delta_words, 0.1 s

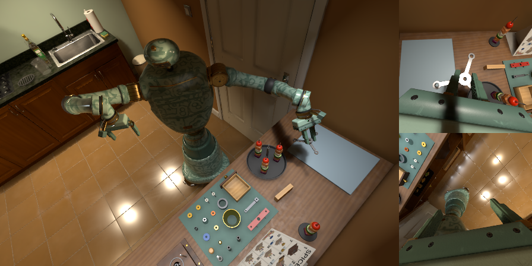R -486 700 544, 0 100 1, -100 0 -8, 110. L 368 876 527, 21 80 -56, -93 0 -35, 25. Base. Camera 1980, -15 80 58, 98 19 0

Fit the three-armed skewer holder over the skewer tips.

R right 1 L right 0 close 5 B512474538
